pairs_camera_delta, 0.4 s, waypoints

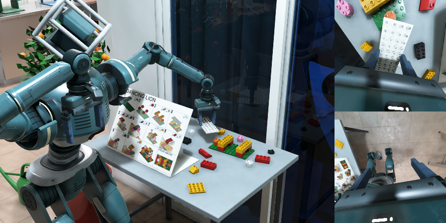R -239 56 1243, 3 91 41, -55 36 -76, 110. L 193 52 2082, 3 91 41, -97 13 -22, 56. Base. Camera 988, -3 -91 -41

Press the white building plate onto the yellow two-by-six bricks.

R: position x=+0 y=+0 z=+0 | L: position x=+80 y=+23 z=-89 rotation rx=-0.8 ry=-22.9 rz=-10.7 grip=-10 | base forward=+0 left=+0 turn_left=+0.0
